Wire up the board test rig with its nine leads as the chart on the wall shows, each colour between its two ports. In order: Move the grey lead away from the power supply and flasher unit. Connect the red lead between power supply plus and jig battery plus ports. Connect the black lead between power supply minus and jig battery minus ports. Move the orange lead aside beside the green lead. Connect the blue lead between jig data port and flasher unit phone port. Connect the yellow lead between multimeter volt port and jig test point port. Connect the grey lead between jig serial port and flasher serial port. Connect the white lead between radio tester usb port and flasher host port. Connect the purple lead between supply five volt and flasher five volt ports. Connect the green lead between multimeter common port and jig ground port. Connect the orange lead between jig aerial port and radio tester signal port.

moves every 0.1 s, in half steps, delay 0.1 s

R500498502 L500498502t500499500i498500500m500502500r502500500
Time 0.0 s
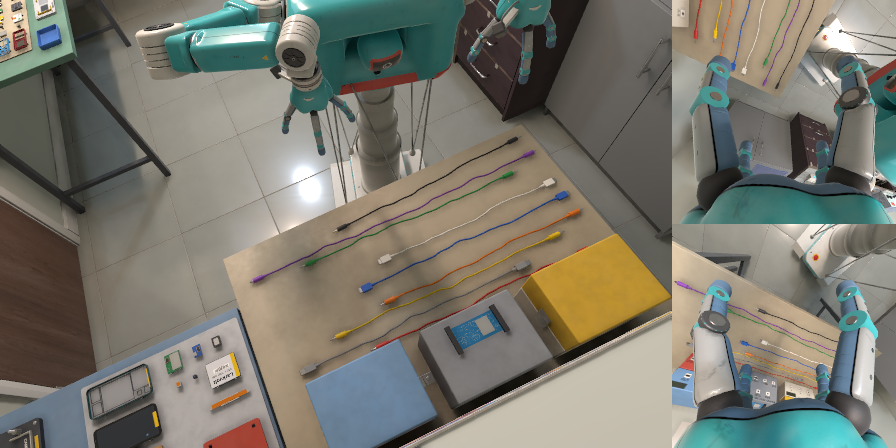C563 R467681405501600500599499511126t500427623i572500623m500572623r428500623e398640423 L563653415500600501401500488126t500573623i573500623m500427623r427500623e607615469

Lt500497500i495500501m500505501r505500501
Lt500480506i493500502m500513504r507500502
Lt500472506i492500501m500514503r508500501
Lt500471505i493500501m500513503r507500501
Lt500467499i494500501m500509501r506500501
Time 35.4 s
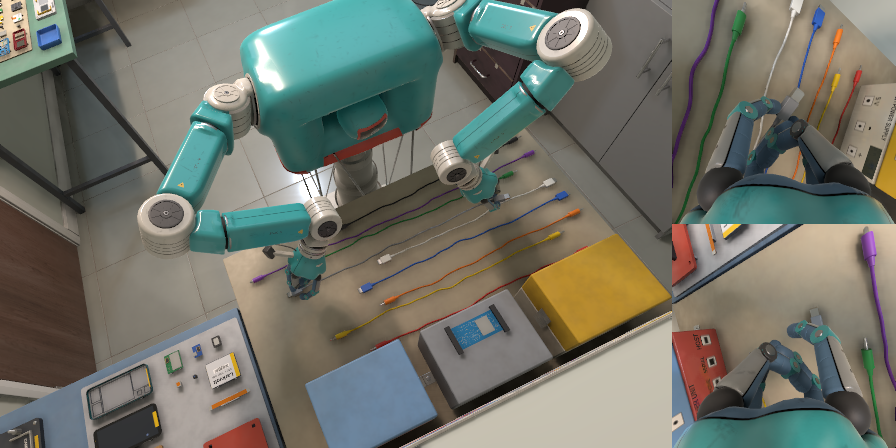C563 R449733328464582455552557563000t500524580i514500624m500495596r486500623e402663337 L567734381557582502582443502000t500476580i514500623m500505596r486500624e584644403

R547490485500468500500 L539488480500534500500
R549498483500466500500 L542496478500536500500
R551500481500466500500 L544500476498536500500
R551502481500468500500t500500504 L544502476498536500500
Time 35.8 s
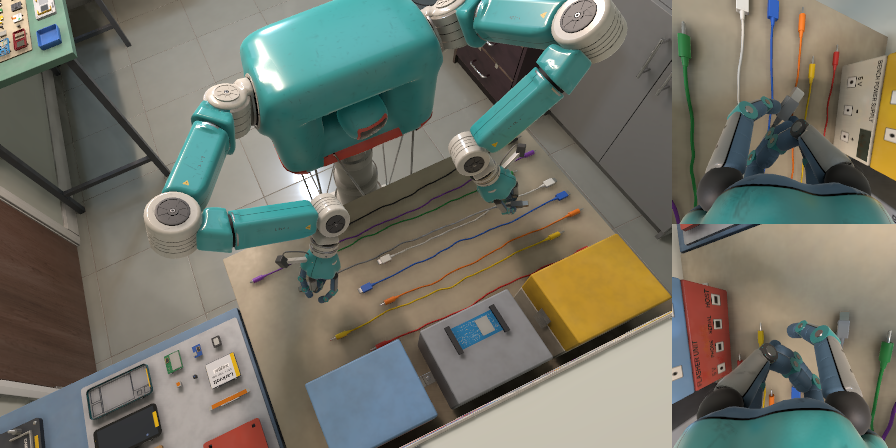C563 R460732324476582448534557575000t500524580i514500624m500495596r486500623e406661337 L575733375556582486579443480000t500476580i514500623m500505596r486500624e591640410

R551502481498468500500 L544502476500536500500
R551502481498466500500t500500505 L544502474500536500500
R549502481500468498500 L544502474500534500500r501500499
R549502481500468498500 L544502474500534500500r502500499
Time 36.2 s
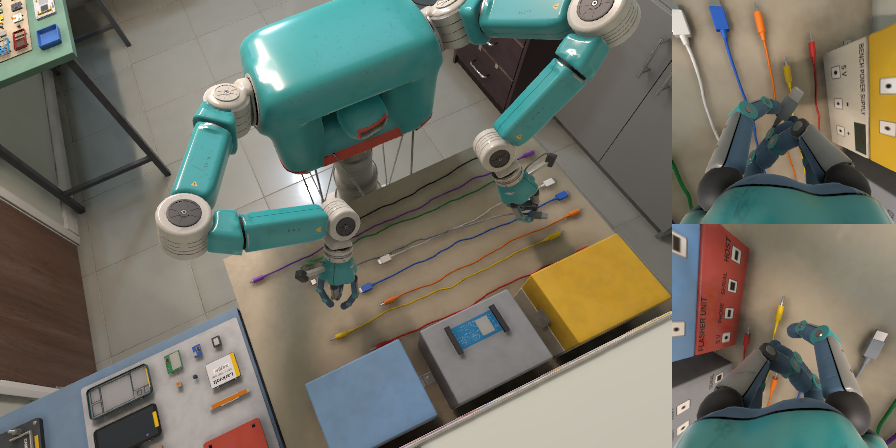C563 R472733319490582444514557581000t500524580i514500624m500495596r486500623e411662336 L585734369550582472571443459000t500476580i514500623m500505596r486500624e599641418

R553504482498468500500 L546504475498536500500r502500498
R558512478496468499500 L549510473496536497500e542528543
R562522479494470499500 L553518472495534495500i499500499r502500499e539536536
R558528480490476499500 L551528471493528493500i498500499e536546528
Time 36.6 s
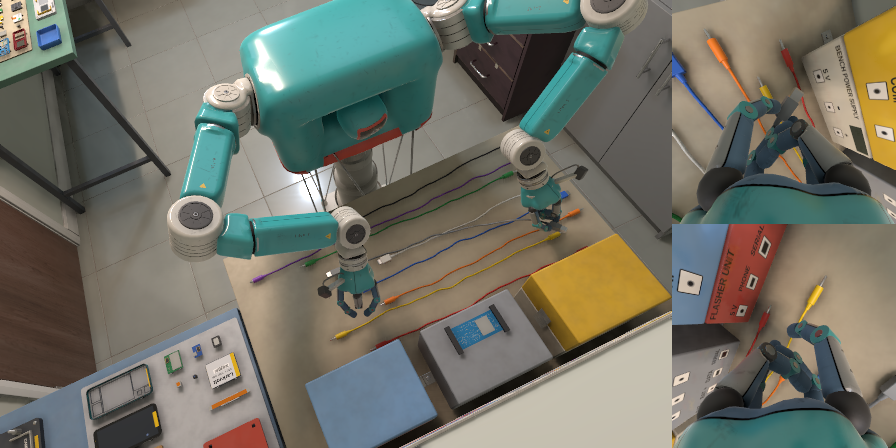C563 R484736314504581441494559581000t500524580i514500624m500495596r486500623e416664336 L596736363541581458557441442000t500476580i514500624m500505596r487500622e607644427

R549528483488482498500 L544532474491520493500i497500498r501500501e528548516
R534522487490488499500t500500504 L535526481491514495500r501500501e517536509
R523512493492492497500 L522516487493510495500r501500501e509520505
R510506498t500500505 L511506494e504512501
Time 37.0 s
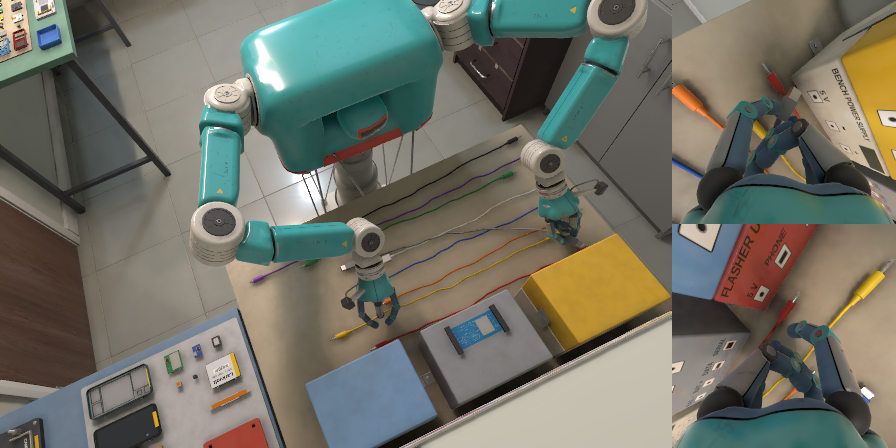C563 R495741310512576437485565575000t500524580i514500624m500495596r486500623e423669335 L605743357538576448545436438000t500476580i513500622m500505596r486500624e613653431

hold
R500496502
hold
R500498502 L498498502
R505500495 L499500496
